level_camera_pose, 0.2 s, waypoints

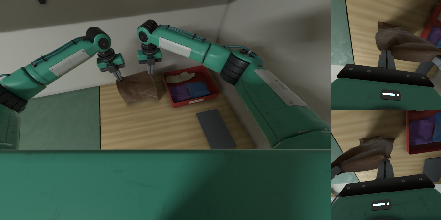R -82 506 532, -7 100 0, 97 7 25, 3. L -243 508 490, 7 100 1, 97 -7 25, 2. Base. Head 0 60. Camera 815, 0 87 50, 100 0 0
R480627383493600500597507525003 L439627372507600501597493525002 B500500500 E500500

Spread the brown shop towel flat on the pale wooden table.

R481630377493600499597507525004 L441630366507600501597493525001
